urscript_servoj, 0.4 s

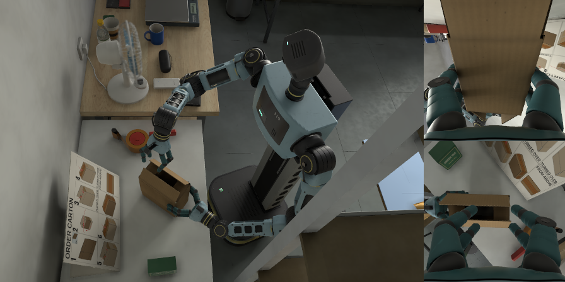R joints 59 17 -47 89 50 -98 105, 564 -49 286, 29 19 -94, 57 -82 0, 55, tips 18 -36 131, 19 35 131, -19 35 131, -19 -35 131. L joints 9 30 -37 78 148 -39 146, 499 60 117, 51 -86 0, 86 51 0, 108, tips 19 60 132, 19 -64 131, -19 -63 131, -19 60 132. Torso joints 758. Base. Camera 718 558 1489, -28 -44 -85, -91 39 10
servoj([1.0358, 0.2932, -0.8244, 1.5538, 0.8663, -1.7178, 1.8397]) # right
rq_move(131) # right
set_thumb([0.018, -0.036, 0.131]) # right
set_index([0.019, 0.035, 0.131]) # right
set_middle([-0.019, 0.035, 0.131]) # right
set_ring([-0.019, -0.035, 0.131]) # right
servoj([0.1503, 0.5171, -0.6391, 1.3634, 2.5841, -0.6773, 2.5568]) # left
rq_move(9) # left
set_thumb([0.019, 0.060, 0.132]) # left
set_index([0.019, -0.064, 0.131]) # left
set_middle([-0.019, -0.063, 0.131]) # left
set_ring([-0.019, 0.060, 0.132]) # left
set_torso([0.758])
set_base([0.000, 0.000, 0.0000])

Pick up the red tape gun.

servoj([1.0236, 0.3280, -0.8256, 1.5912, 0.8729, -1.7079, 1.7877]) # right
rq_move(153) # right
set_thumb([0.018, -0.029, 0.130]) # right
set_index([0.019, 0.025, 0.130]) # right
set_middle([-0.019, 0.026, 0.130]) # right
set_ring([-0.019, -0.025, 0.130]) # right
servoj([0.1493, 0.5145, -0.6377, 1.3612, 2.5850, -0.6782, 2.5542]) # left
rq_move(44) # left
set_thumb([0.019, 0.049, 0.135]) # left
set_index([0.019, -0.044, 0.136]) # left
set_middle([-0.019, -0.042, 0.136]) # left
set_ring([-0.019, 0.048, 0.134]) # left
set_base([0.000, 0.000, -0.0003])
